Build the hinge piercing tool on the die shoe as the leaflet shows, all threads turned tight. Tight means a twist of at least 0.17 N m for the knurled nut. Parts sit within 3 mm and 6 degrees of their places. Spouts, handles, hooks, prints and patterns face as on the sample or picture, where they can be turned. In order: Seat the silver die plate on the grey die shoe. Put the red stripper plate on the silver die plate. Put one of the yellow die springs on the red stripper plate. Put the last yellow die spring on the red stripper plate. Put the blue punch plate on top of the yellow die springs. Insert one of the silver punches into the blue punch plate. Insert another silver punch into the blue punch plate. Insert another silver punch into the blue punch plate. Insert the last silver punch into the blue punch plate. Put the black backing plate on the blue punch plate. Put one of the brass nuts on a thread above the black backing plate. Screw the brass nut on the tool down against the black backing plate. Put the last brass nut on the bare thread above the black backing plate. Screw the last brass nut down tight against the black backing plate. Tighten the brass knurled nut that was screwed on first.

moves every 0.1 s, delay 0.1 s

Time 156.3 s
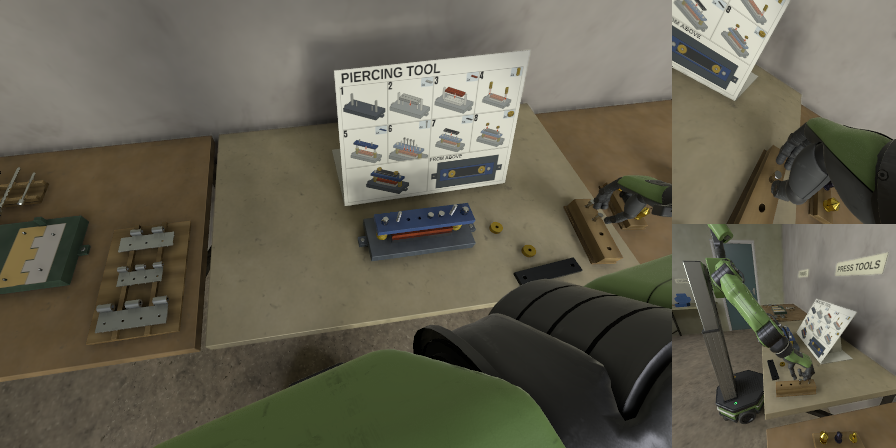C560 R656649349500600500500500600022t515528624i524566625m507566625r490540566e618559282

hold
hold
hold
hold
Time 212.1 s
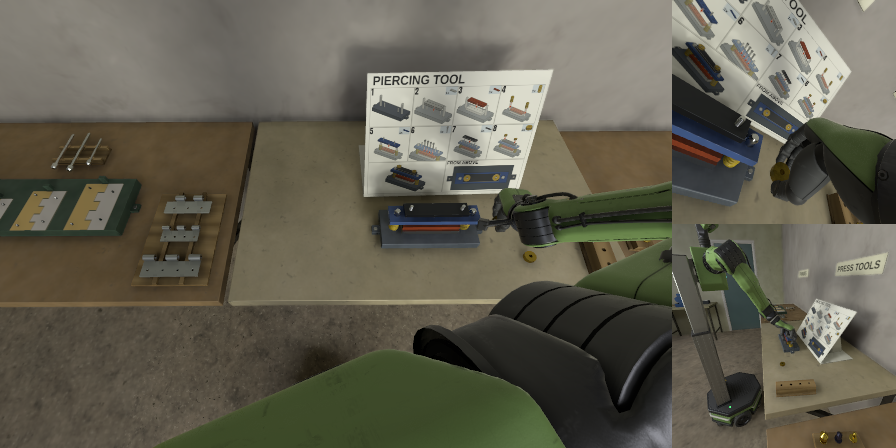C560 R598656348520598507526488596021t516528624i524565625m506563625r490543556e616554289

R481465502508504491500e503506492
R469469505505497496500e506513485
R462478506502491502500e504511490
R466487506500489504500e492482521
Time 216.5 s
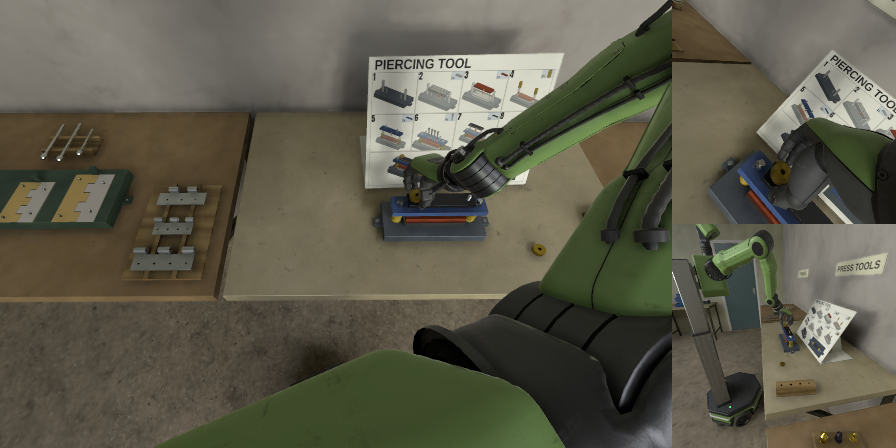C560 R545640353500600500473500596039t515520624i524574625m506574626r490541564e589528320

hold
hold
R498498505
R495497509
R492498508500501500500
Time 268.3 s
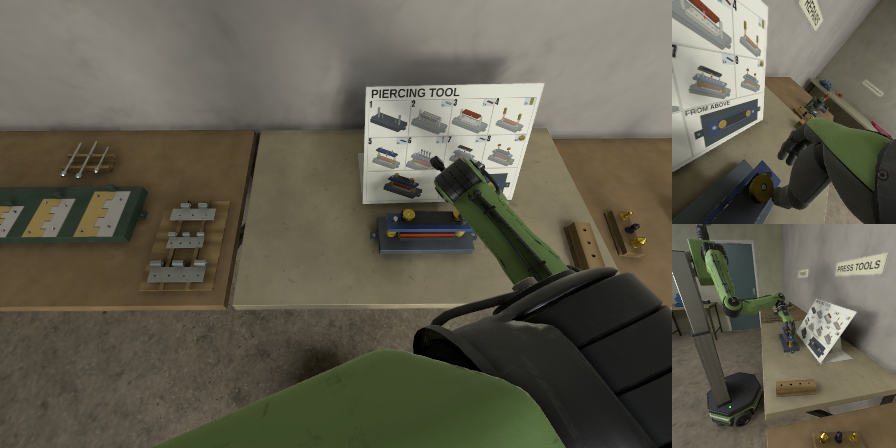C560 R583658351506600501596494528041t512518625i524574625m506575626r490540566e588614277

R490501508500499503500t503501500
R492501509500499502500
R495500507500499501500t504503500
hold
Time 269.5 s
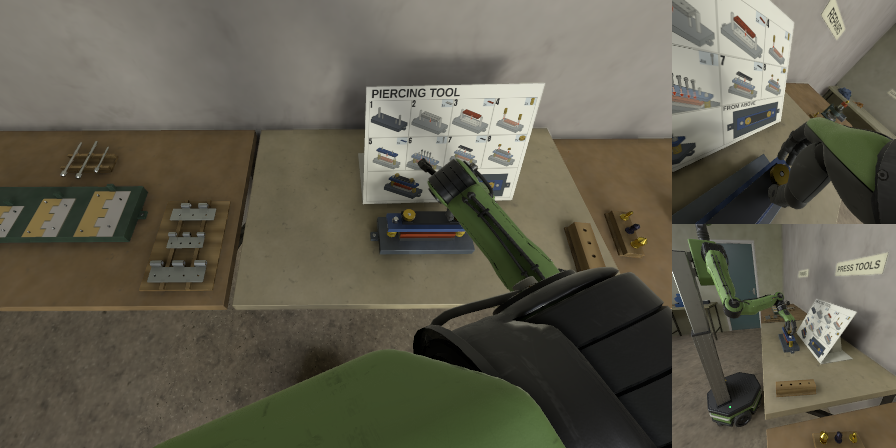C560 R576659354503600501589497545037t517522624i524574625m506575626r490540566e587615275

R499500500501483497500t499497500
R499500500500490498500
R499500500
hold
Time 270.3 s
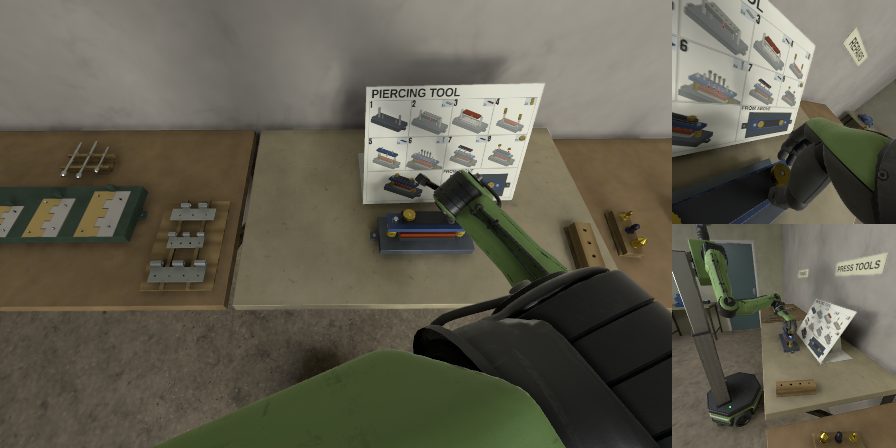C560 R576659354506600502577494564036t515521625i524572625m506572626r490540566e591612272

Rt500506500i500495500m500494500
Rt500506500i500495500m500494500
Rt500505500i500495500m500494500
Rt500506500i500495500m500497500
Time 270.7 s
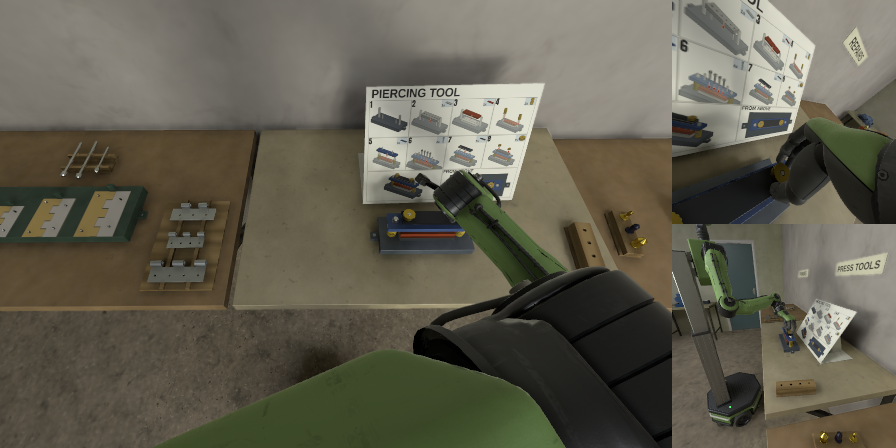C560 R576659354506600502577494564024t515526625i524566625m506565626r490540566e591613272

Rt500503499i500499500m500498499
Rt501512496i499495498m500494497r500500499
Rt502522493i498490497m500489495r500500497
Rt502528490i498487496m499486494
R501500500500506501500i498487496r500500497
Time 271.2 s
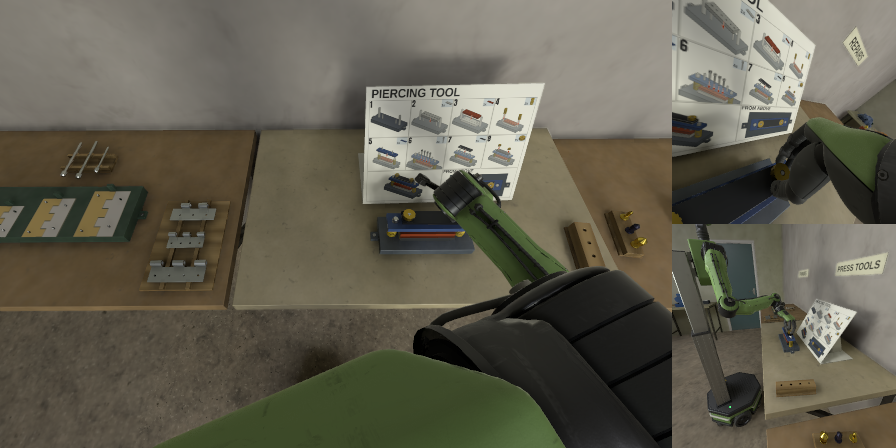C560 R576659354506600502577494564020t515528624i524564625m506564625r490540565e591613272

R501500500500513502500t503527490r500500497
R501500501499517503500
R501500501499518503500r500500497
R501500500500517503500
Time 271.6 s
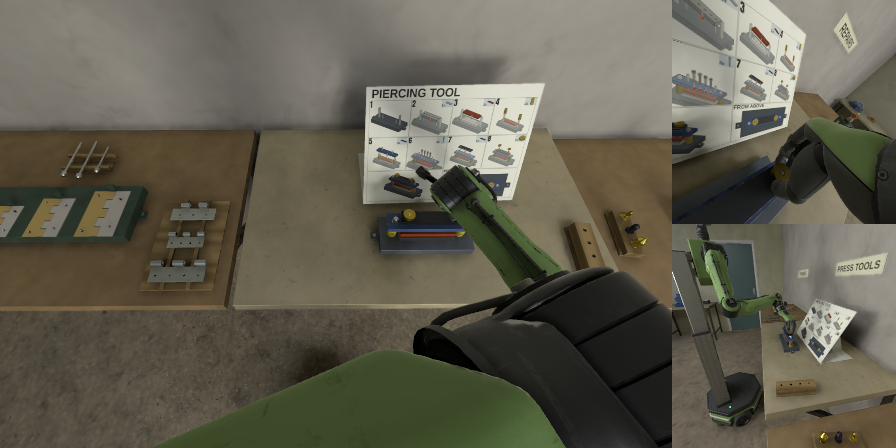C560 R576659354503600501586497551019t515529624i524563625m505562625r490540561e588614274

R501500500500517502500r500501497
R501500500499517502500
R501500500499517502500
R501500500500517502500i498487495r500501499
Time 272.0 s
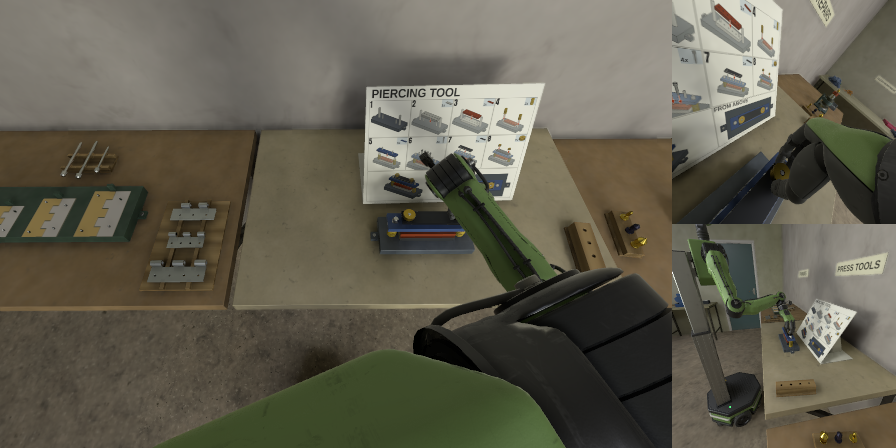C560 R576659354500600500596500528019t515528624i524563625m505562625r490541558e583616279

R500500500500516501500
R500500500500510501500
Rt502528489i498488496m501490496r500501499
hold
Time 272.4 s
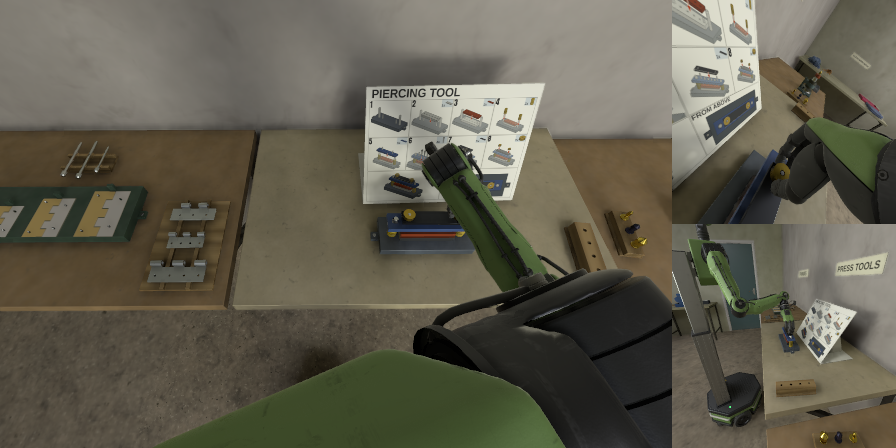C560 R576659354498600500600502507019t515528625i524563625m505561625r490542557e579617283

R500500500500500500500
Rt502522493i498491497m500492497
Rt500508498i499497499m499497499
Rt500499500i500501500m499501500
Rt500498500i500502500m500502500
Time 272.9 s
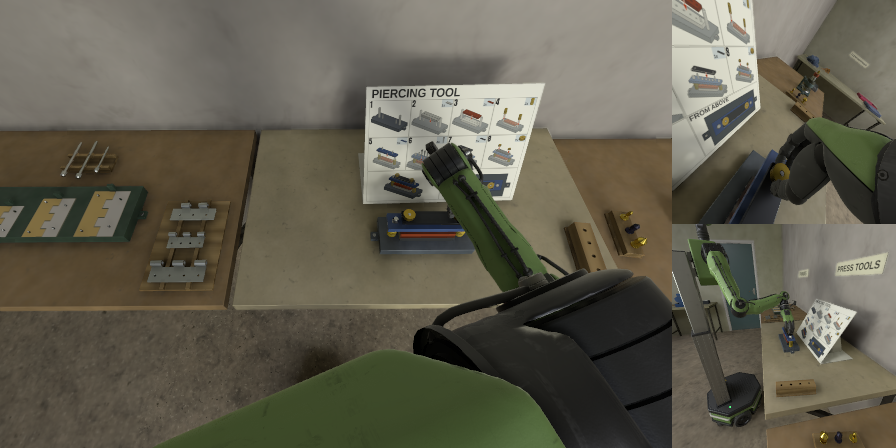C560 R577659354498600500600502507021t515527625i524563625m506562625r490543556e579617283

Rt500498500i500503500m500504500
Rt500497500i500504500m500504500
Rt500495499i500506500m500508500r500498505
Rt500496499i500505500r500497506
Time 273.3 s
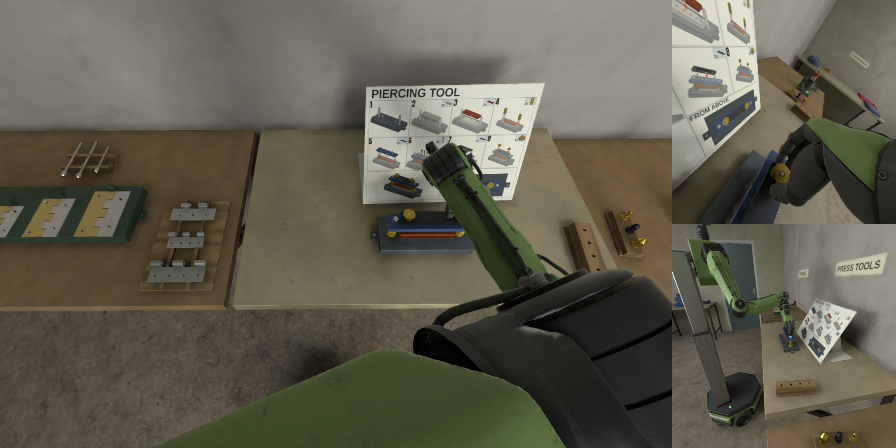C560 R577659354498600500600502507028t515523625i524567625m506566625r490543556e579617283

Rt500498500i500504501r500498507
Rr500500505
R499499500500499500500t500501500r500500504
R499499500500493500500t500501500
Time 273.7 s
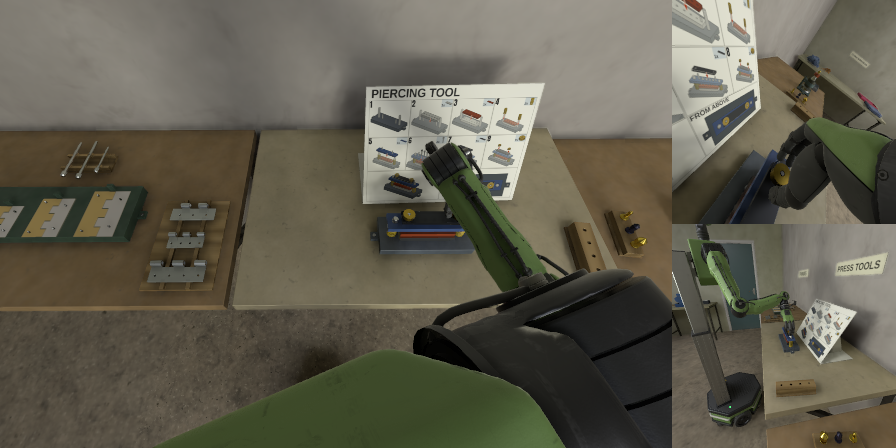C560 R576659354498600500600502507036t515520624i524572626m506572625r490540564e579617283

R499500499500486499500
R500500499500482498500
R500500499500482498500
R499500500500482498500
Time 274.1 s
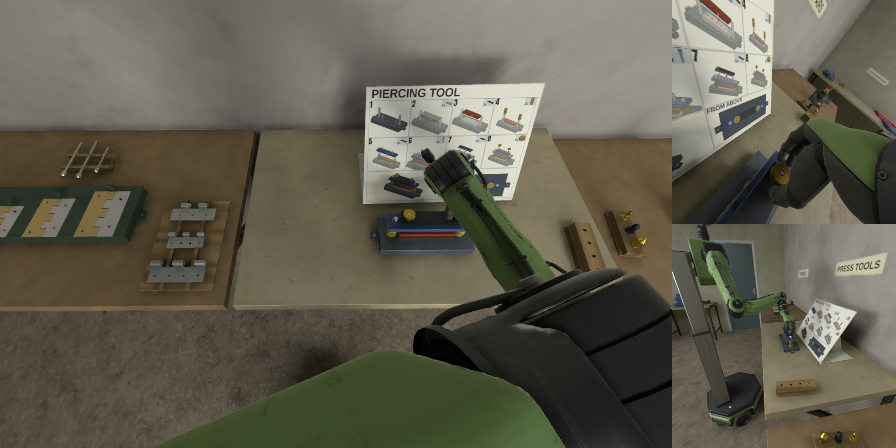C560 R576659354500600500596500527036t515521624i524572626m506572625r490540566e582616280

R499500500501482498500
R499500500501482497500
R499500500501482497500
R499500500501482497500
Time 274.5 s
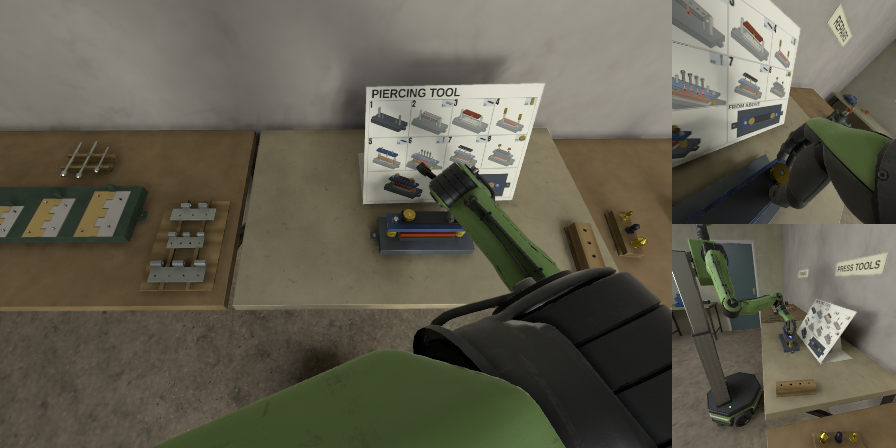C560 R576659354504600501586496551036t515521624i524572626m506572625r490540566e587614275

R499500500501484497500
R499500500500490498500
hold
hold
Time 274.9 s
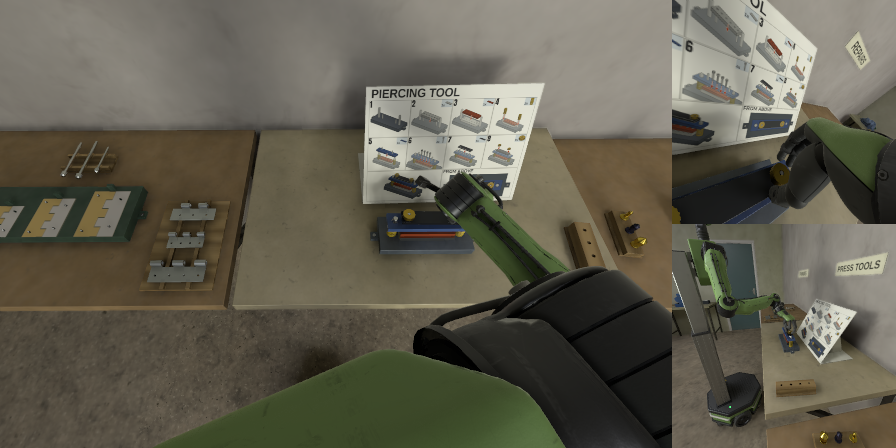C560 R576659354507600503574493567036t515521624i524572626m506572625r490540566e592612271

hold
Rt500504500i499494499m500497500
Rt500505500m500496500
Ri500494500m500496500
Rt500504500i500496500m500496500
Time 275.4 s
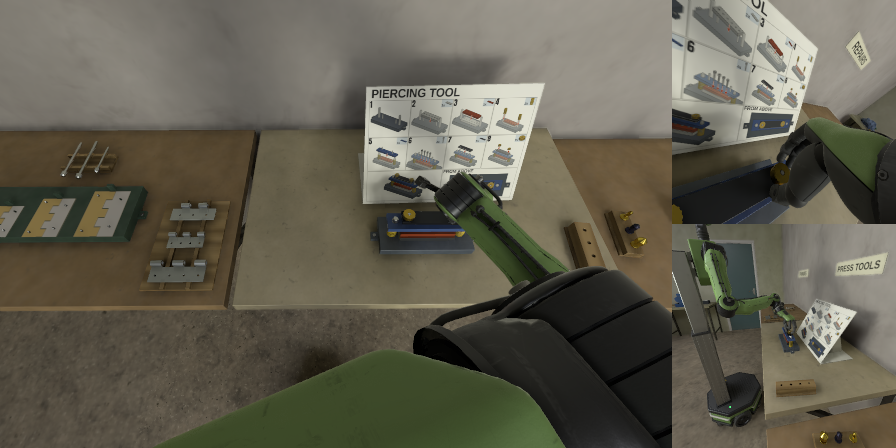C560 R576659354507600503575493566029t515524624i523568625m506570625r490540566e592612271

Rt500504500i500496500m500496500
Rt500505500i500495500m500496500
Rt500499500i500499500m500496500
Rt500502499i500499499m501500500
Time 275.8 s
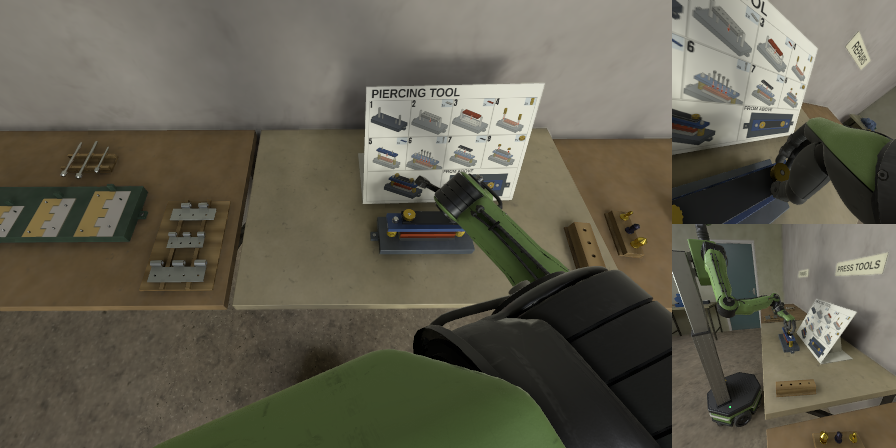C560 R576659354507600503575493566023t515526625i524565626m506564625r490540566e592612271

Rt501512497i499494498m500496498r500500499
Rt502522494i498489497m500493497r500500497
R500500499500501500500m499492497
R501500500500507501500r500500497
R501500500500514503500t503518494r500500497
R501500500499517503500t503520494i498489497m500492497
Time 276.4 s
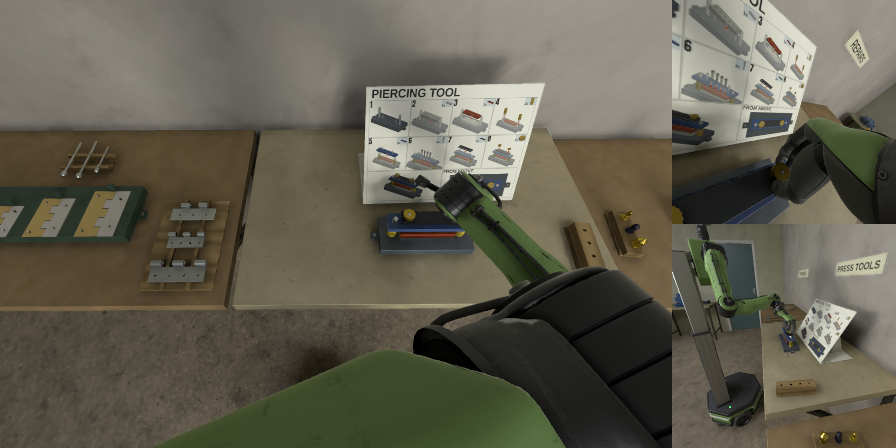C560 R576659354506600502577494563020t514529624i524564626m506563625r490540563e591612272

R501500500499518503500t503519494m500493497r500500497
R501500500499518503500
R501500500500518503500r500501497
R501500500500518502500
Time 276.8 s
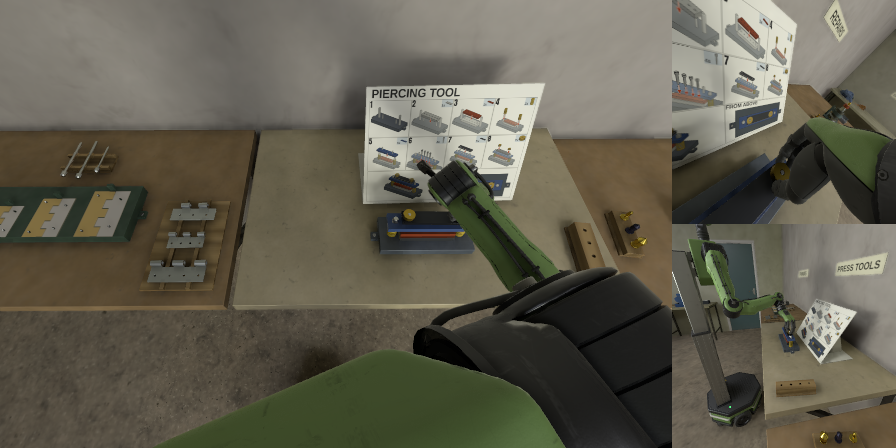C560 R576659354502600500591498542019t514529624i523564626m506563624r490540559e586615276

R501500500499518502500
R501500500499518502500i499490497m500494498r500501499
R500500500500517501500t504523492i499489496m500493497
R500500500500511501500t504525491i498488496m500492497r500501499
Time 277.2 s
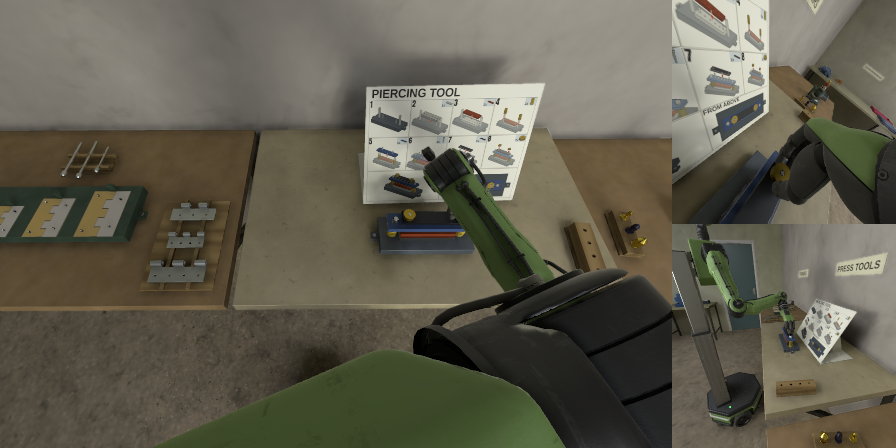C560 R577659354499600500599501513019t513528624i524563625m506563624r490542557e580617282

Rt505528490i498487496m500491497r499501499
Rt506528490
hold
Rt505521493i498491497m500493497
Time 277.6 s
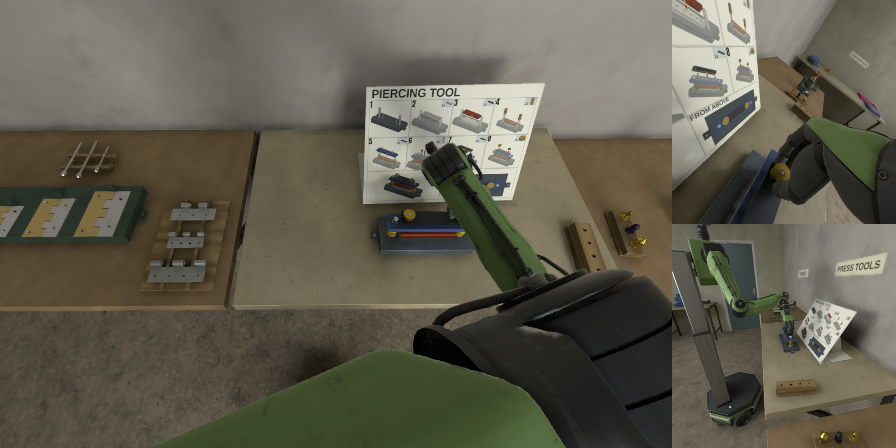C560 R577659354498600500600502507020t513527625i525562625m506563624r489543556e579617283

Rt501508498i499497499m500498499
Rt500499500i500501500m500501500
Rt500498500i500502500m500502500
Rt500498500i500504500m500504500
Rt500497500i500505500m500505500
Rt501495500i500508500m500506501r501498504
Rt502496500i499506500m500505501r501497506
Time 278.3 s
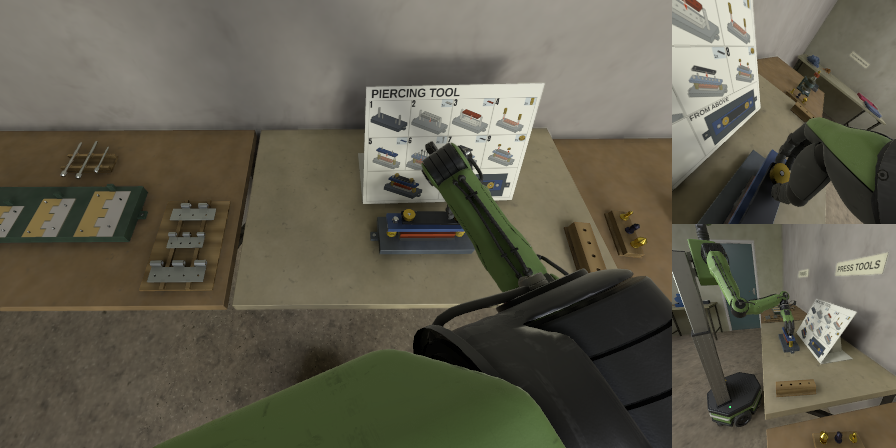C560 R576659354498600500600502507027t513524625i525566625m506567624r489543556e579617283

Rt502498500r501498507
Rt501500500m500502500r500500506
R500500500500499500500
R500500500500493500500
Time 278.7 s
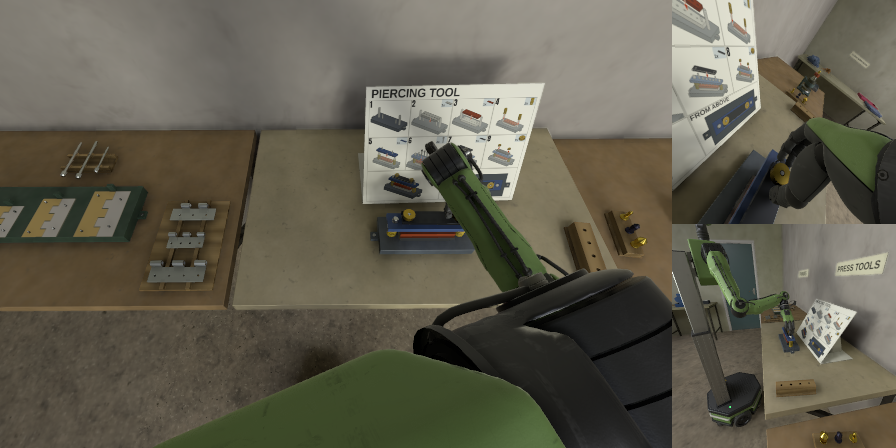C560 R576659354498600500600502507036t515521625i524572625m506571625r490540563e579617283

R500500499500487499500r500500501
R500500499500484499500
R499500499500483498500
R499499500501483498500
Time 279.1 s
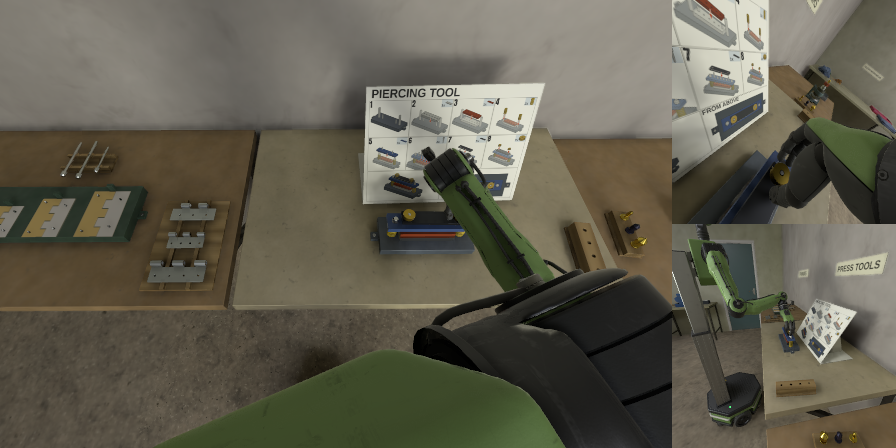C560 R576659354499600500598501522036t515521625i524572625m506572625r490540565e582616280

R499500500501483498500
R499500500500483498500
R499500500500483497500
R499500500501483497500
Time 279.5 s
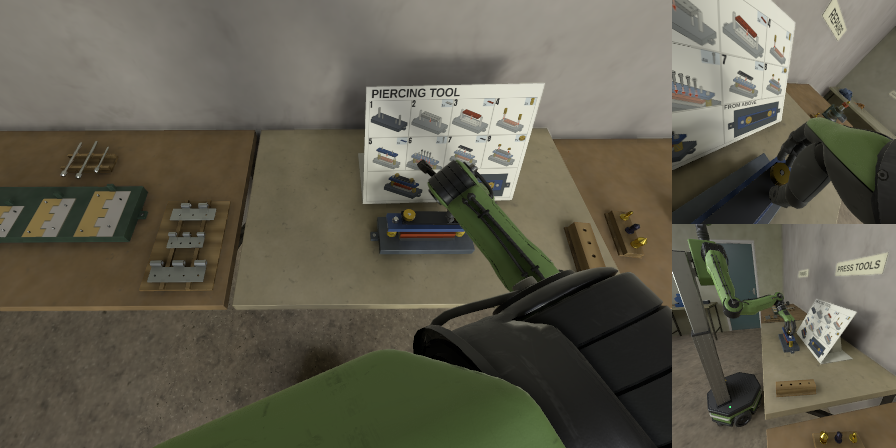C560 R576659354503600501587497549036t515521625i524572625m506572625r490540566e588614274

R499500500501484497500
R499500499501490498500
hold
hold
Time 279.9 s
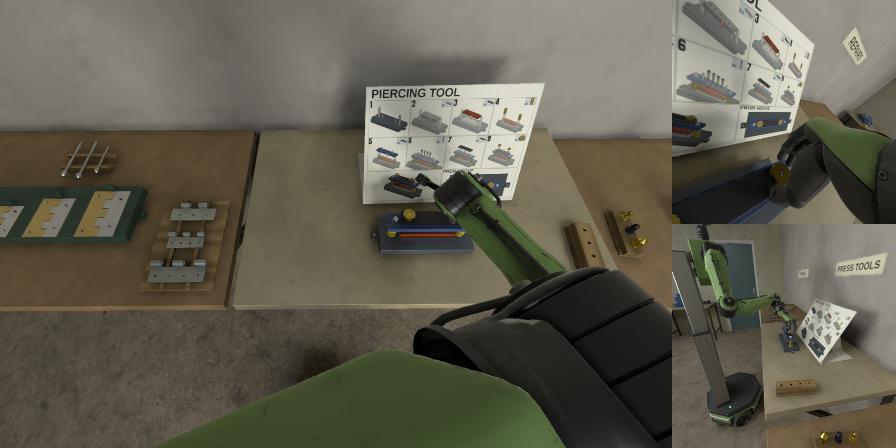C560 R576659354506600502577494564036t515521625i524572625m506572625r490540566e591612272

hold
hold
Rt501500500
R501501500
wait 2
R501501501
Rt501505500i500495500m500495500
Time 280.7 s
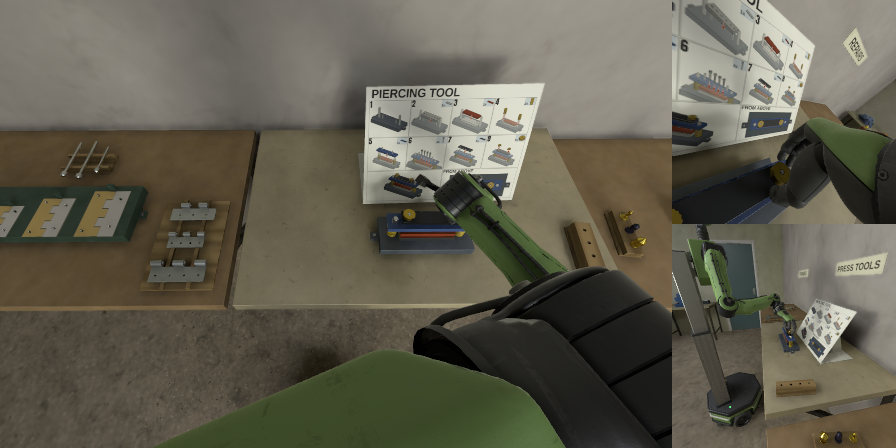C559 R576659354506600503577494564035t514522624i524572625m506572625r490540566e591612272

Rt501505500
Rt501505500i500495500m500495500
Rt501505500i500495500m500495500
Rt501505500i500495500m500495500
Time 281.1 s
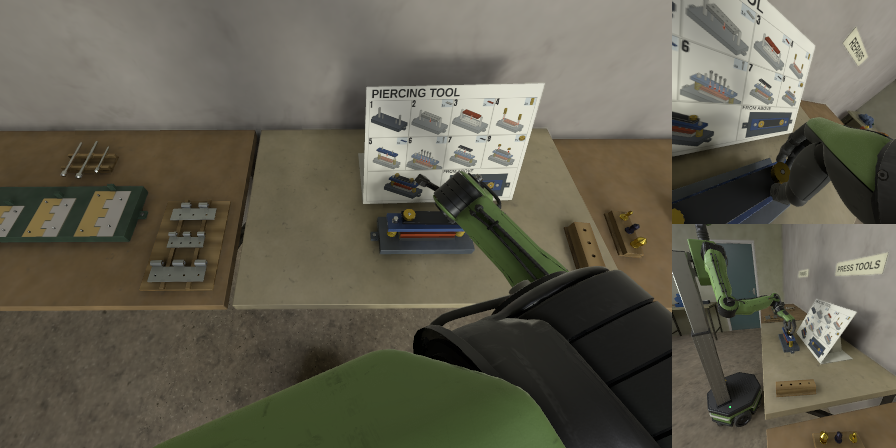C559 R576659354506600503577494564027t514525625i524567625m506567625r490540566e591612272

Rt501505500i500495500m500501500
Rt500506500i500500499m500501500
Rt501506499i499497499m500496499
Rt502516495i498491497m500490497r500500498
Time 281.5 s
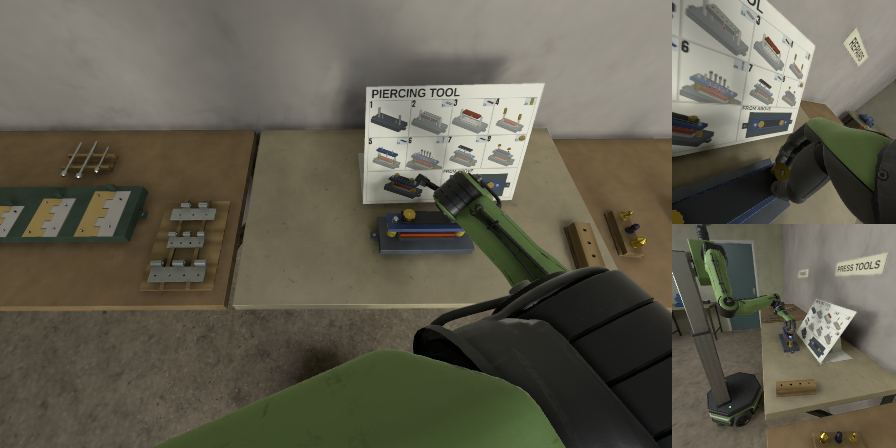C559 R576659354506600503577494564023t515528625i524565625m506567626r490540566e591612272

Rt503524491i498485496m499486495r500500497
R502501500500504500500t503526490i498485495m499486494
R502501499499510502500t503527490r500500497
R502500499499515502500r500500497
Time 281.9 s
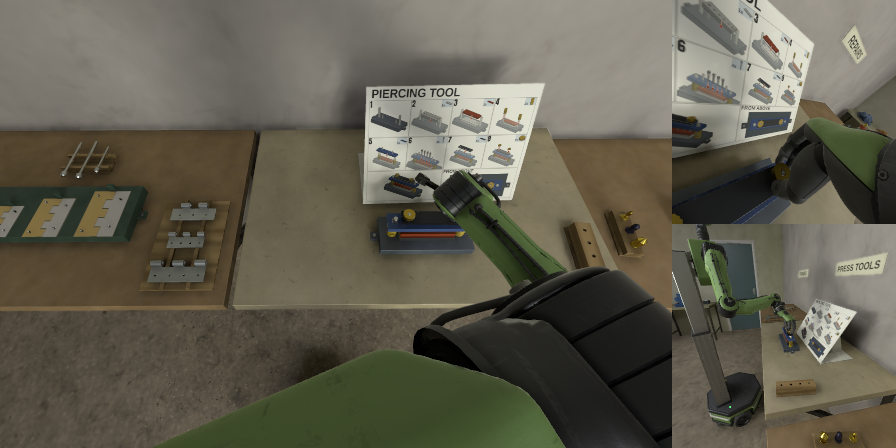C560 R576659354505600502579495561019t515529624i524562625m506564625r490540563e591613272

R502500499499517503500i498487496
R502500499499518503500r500500497
R502500499499518502500
R502500499499517502500
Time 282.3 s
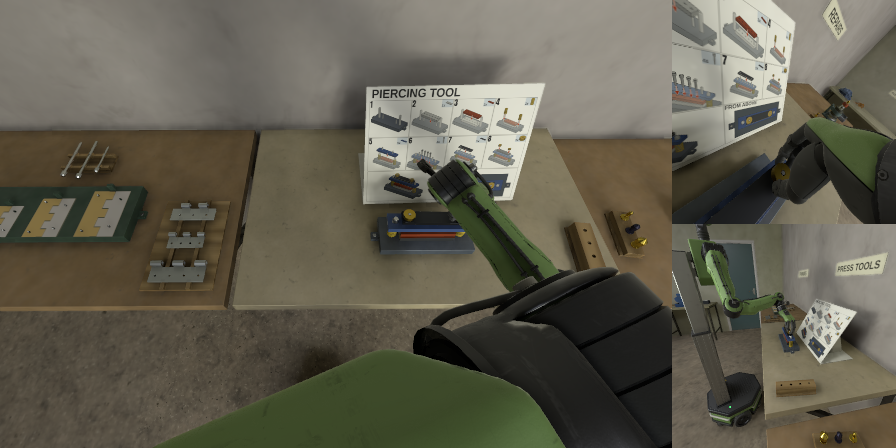C560 R576659354501600500593499537019t514529624i524561625m506564625r490541559e585615277

R501501498500517502500r500501498
R501501498500518502500
R501500498500518501500
R501500498499514501500i497489496r500501499
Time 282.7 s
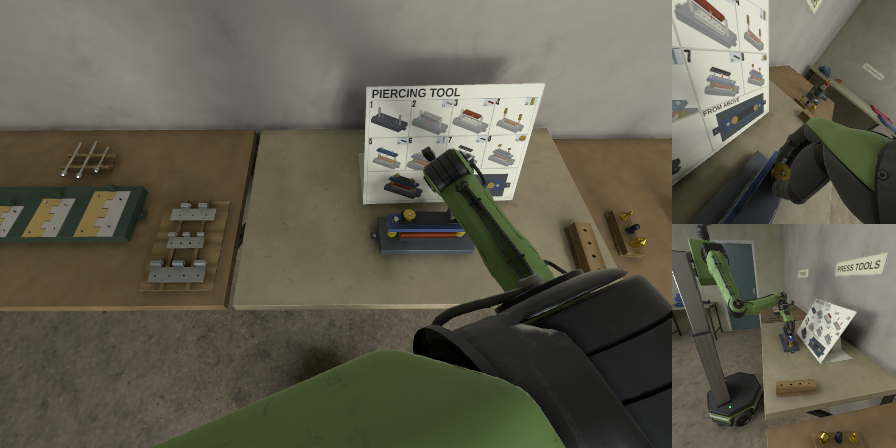C560 R576659354499600500599501516019t513528624i524561625m506564625r490541557e582616280

hold
Rt506528489r500501499
R500500498500501500500
hold
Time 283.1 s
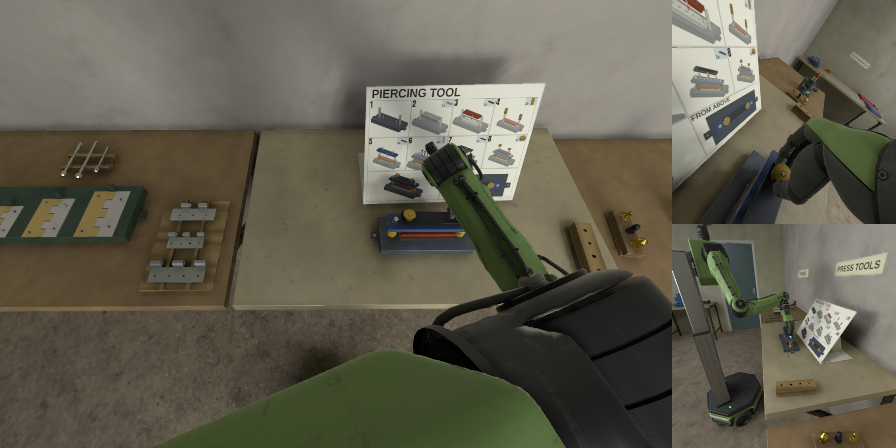C560 R576659354498600500600502507019t513528624i524561625m506564625r490543556e579617283

hold
Rt503515496i499494498m500494498
Rt499500500i500499500m500499500
Rt500498500i500501500m500501500
R500501498t500498500i500503500m500503500
Rt500498500i500504500m500504500
Rt500494500i500508500m500508500r500499503
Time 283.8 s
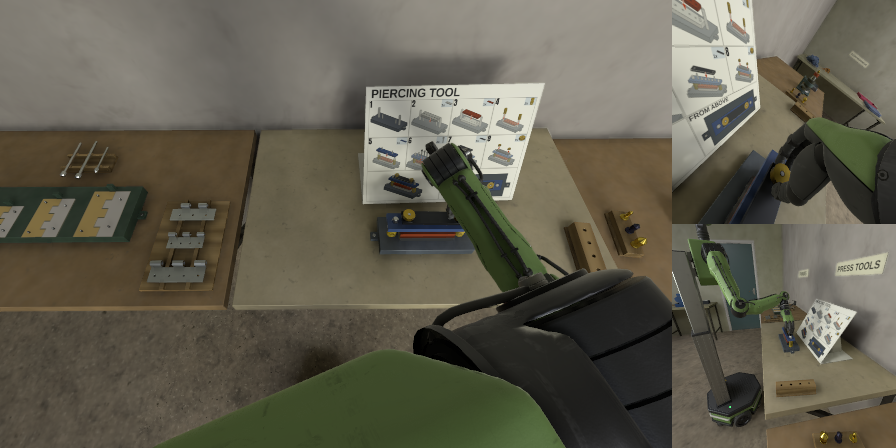C560 R576659354498600500600502506024t513525625i524563625m506565625r490543556e579617283

Rt501494500i499509500m500505500r500499505
Rt502497500i499506500r500499506
Rt502500500i500502500r500499506
Rr500499505
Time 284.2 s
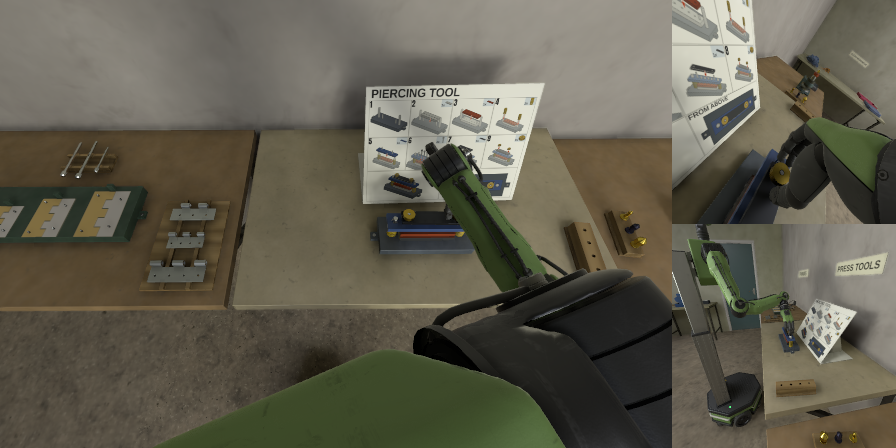C560 R576659353498600500600502506037t514520625i523573625m506572625r490541560e579617283

R500499500500496500500
R500500501500489499500t500501500
R500500500500484499500r500500501
R499500500500482499500
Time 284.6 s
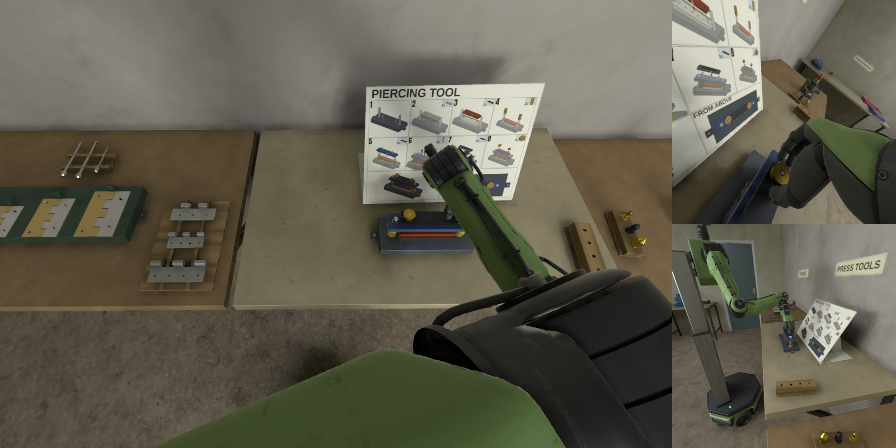C560 R577659354499600500599501517036t515521625i524572625m506572625r490540565e582616280

R499500500501482498500
R499500500501482498500
R499500500500482497500
R499500500500482497500
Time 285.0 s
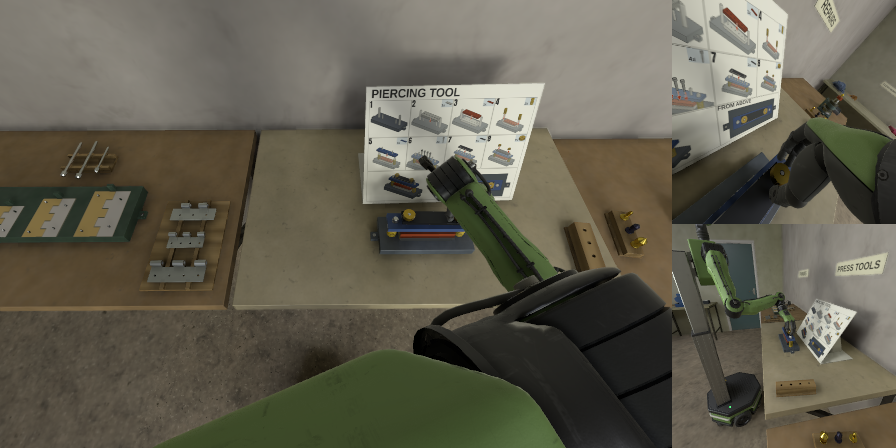C560 R576659354502600501591498542035t515521625i524572625m506572625r490540566e587615275

R499501499501482497500
R500501499501482497500
R500501499501486497500
hold
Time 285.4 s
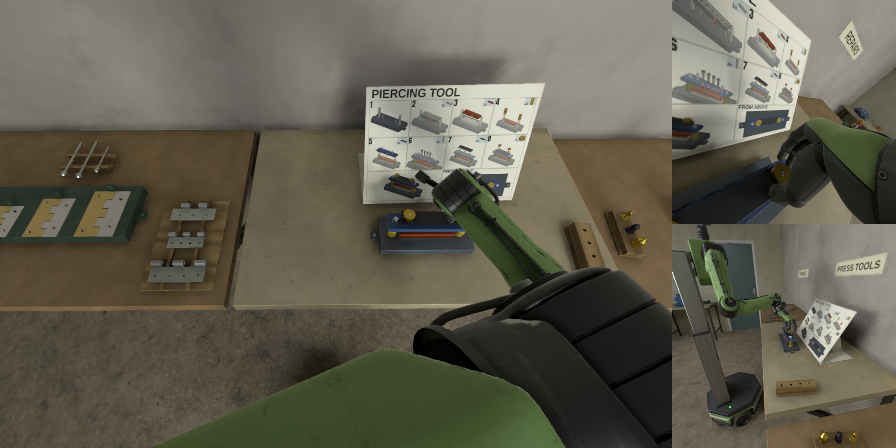C560 R576659354506600502578494562034t516522624i524572625m506572625r490540566e591613272

Rt498498500
hold
hold
Rt499504500i500495500m500495500
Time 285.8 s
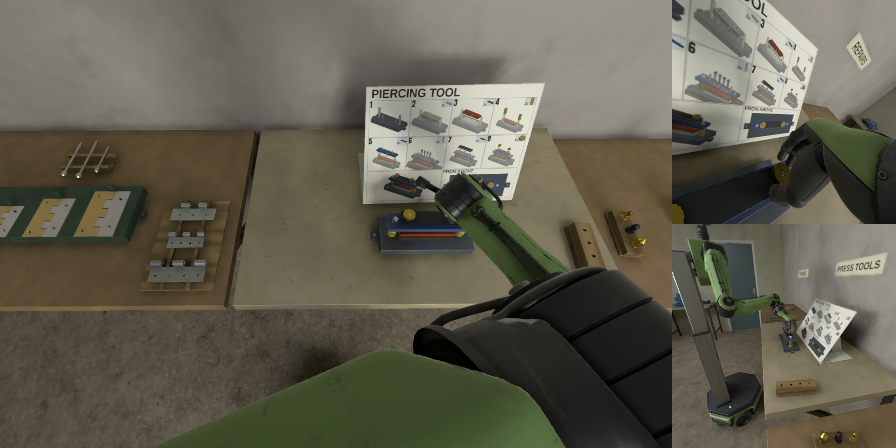C560 R576659354507600503574493567034t516523624i524572625m506572625r490540566e592612271

hold
Ri500495500
Rt500504500i500495500m500495500
Rt500504500i500495500
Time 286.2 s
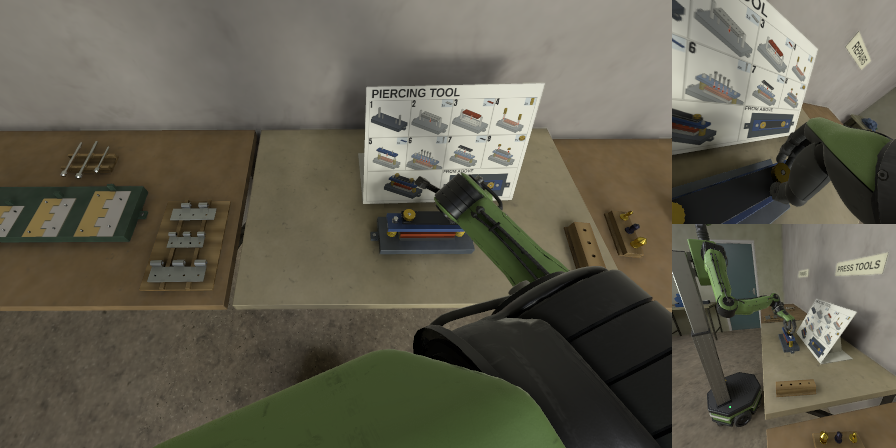C560 R576659354506600503574493567027t515525624i524567625m506567625r490540566e592612271

Rt500505500i500495500m500501500
Rt500505500i499500500m500501500
Rt500502499i499498499m500498499
Rt501511497i499493498m500493498r500500499
Rt502520493i498487496m500488496r500500497
Rt503526490i498485495m499486494
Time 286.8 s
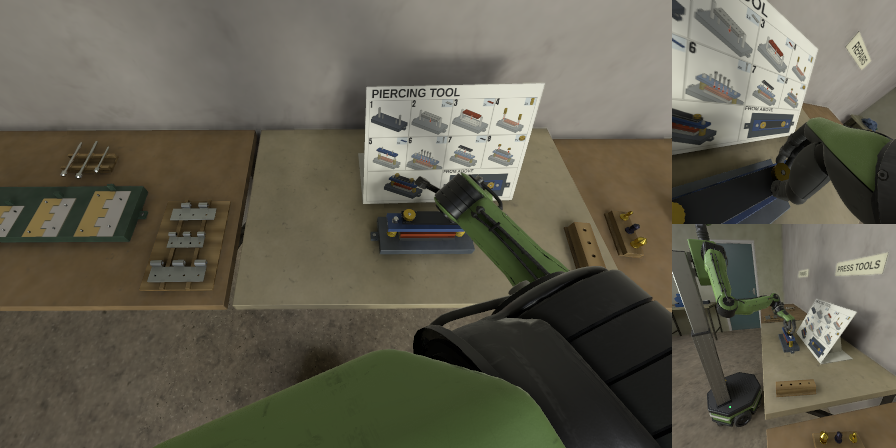C560 R576659354506600503574493567021t515528624i524564625m506566625r490541565e592612271

Rm499487495r500500497
R502501499500504501500r500500497
R502501500499511502500
R502500500499516503500r500500497
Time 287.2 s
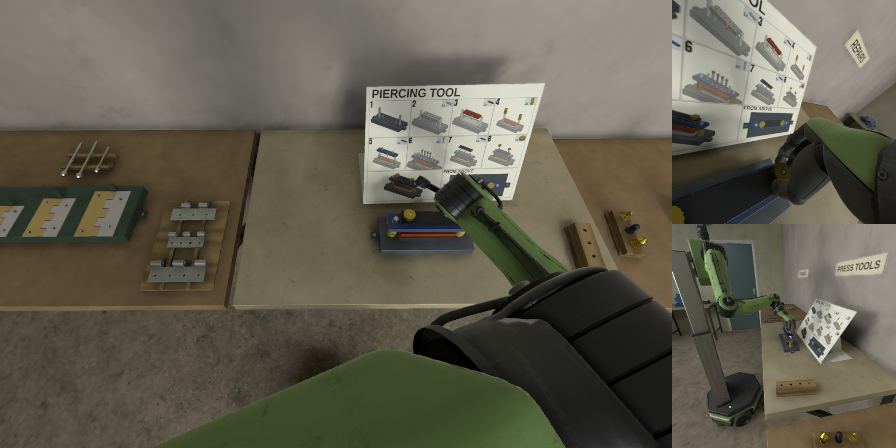C560 R576659354506600503577494564018t515530624i525563625m505564625r490541561e592612271

R502500500499519503500
R502500500499519503500r500501497
R502500499499519503500
R502500499499519502500t507526491r500501498
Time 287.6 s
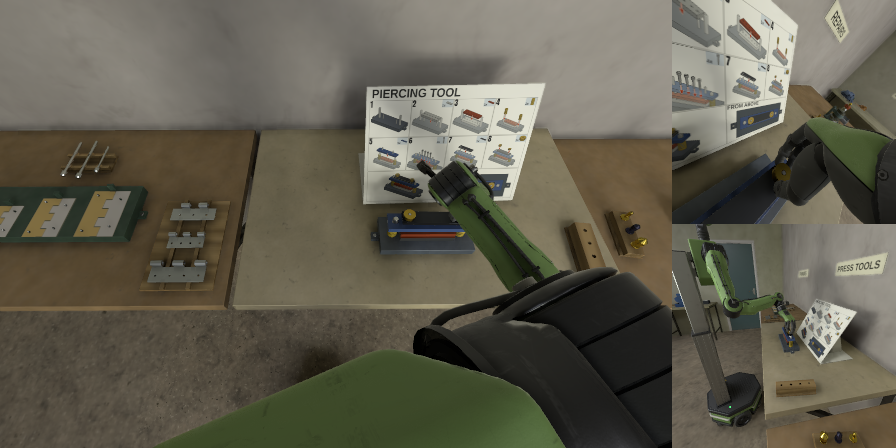C560 R576659354501600501592499539018t511529624i525562625m505563625r490541558e586615276

R501500499499519502500
R501500500500519502500t509526491m500490496r500501499
R501500500500519502500
R500500500500514501500
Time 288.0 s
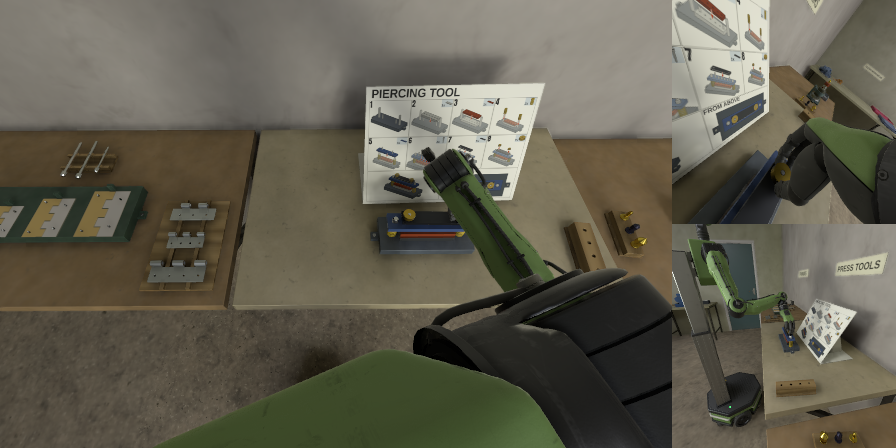C560 R576659354499600500599501516018t510529624i525562625m506563625r490542556e582616280

R500500500500507501500t511527490
R500500500500503500500
hold
Rt512527491
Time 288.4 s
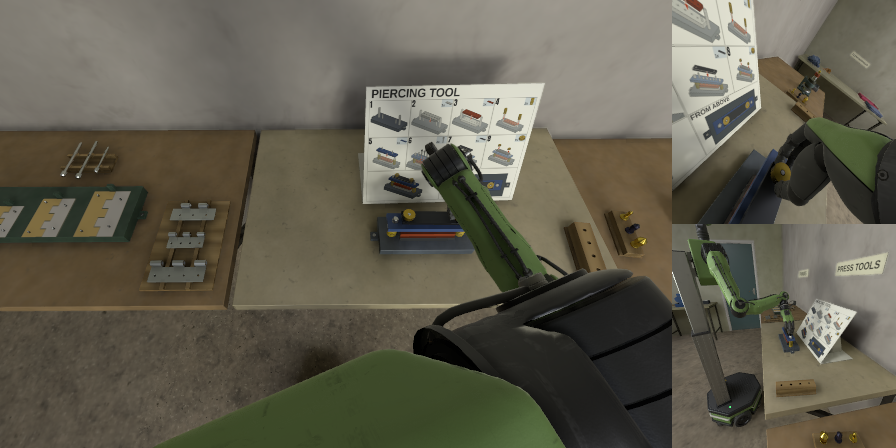C560 R576659354498600500600502507018t510529624i525562625m506563625r490543556e579617283

Rt507514496i498494498m500495498
Rt500500499i500499500m500499500
R500500500t500499500i500501500m500501500
Rt500498500i500503500m500503500
Rt501497500i500504500m500504500
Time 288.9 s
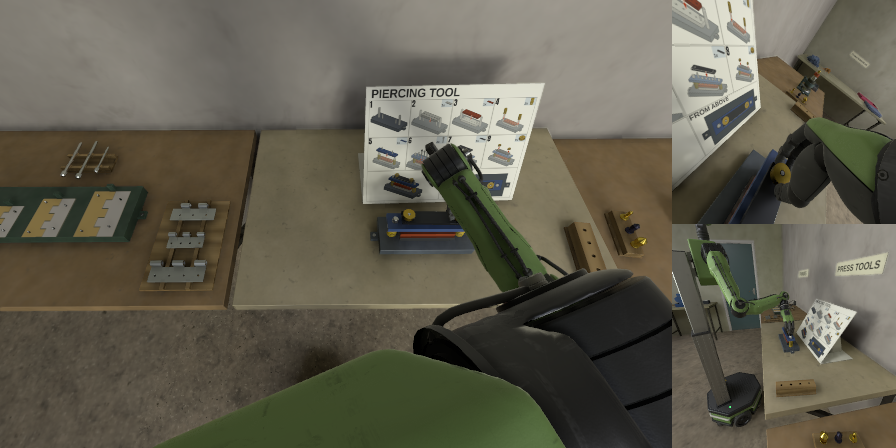C560 R576659354498600500600502507022t510526624i525563625m506564625r490543556e579617283

Rt502494500i500508500m500507500r500499502
Rt504495500r500499505
Ri499505500m500504500r500499505
Rt503500500r500499506
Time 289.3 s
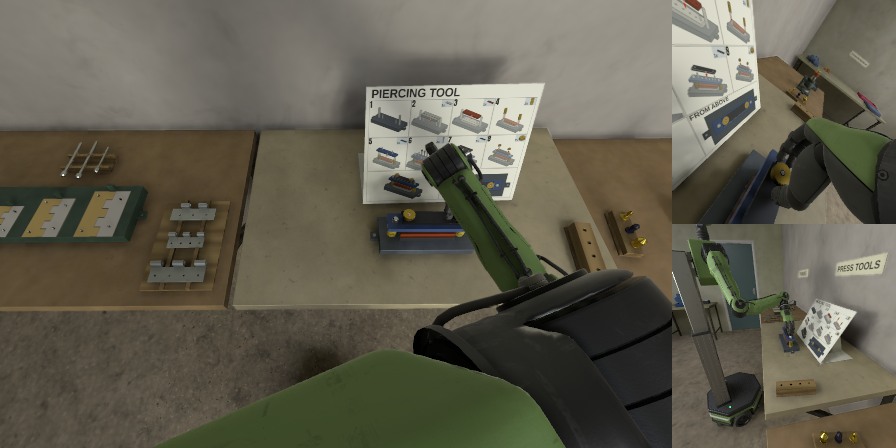C560 R576659354498600500600502506035t513521624i525571625m506571625r490541560e579617283

Rt502501501r500499505
R500500500500496500500
R500500500500489499500
R500500499500484499500r500500501
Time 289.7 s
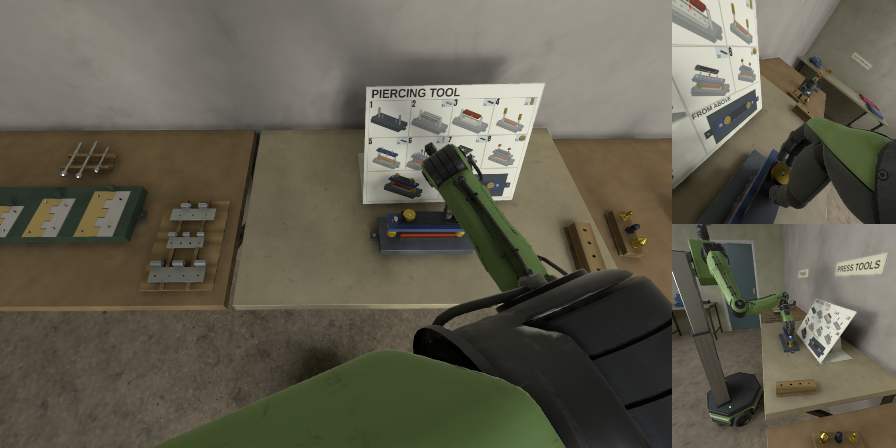C560 R576660354498600500599502511035t515521625i524572625m506572625r490540565e580617282

R500500500500482498500
R499500500500482498500
R499500500501482498500
R499500500501482498500
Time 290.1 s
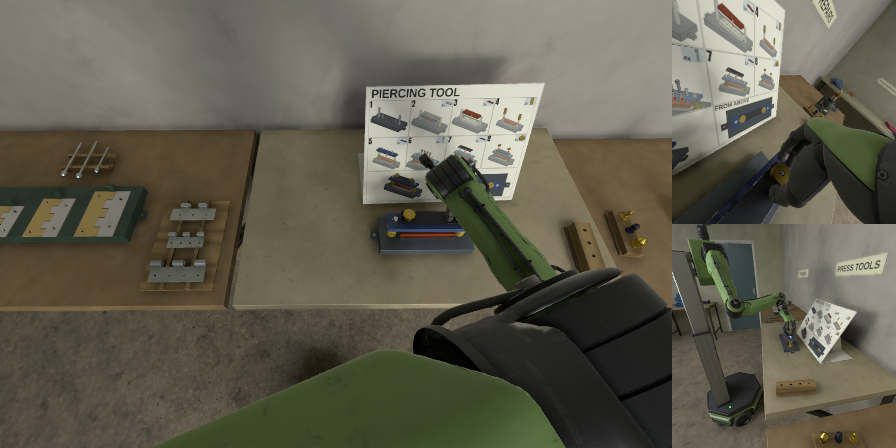C560 R576659354501600500593499536035t515522625i524572625m506572625r490540566e584616278

R499500499500483497500
R500501499500487498500
R500501500500493499500t499499499
hold
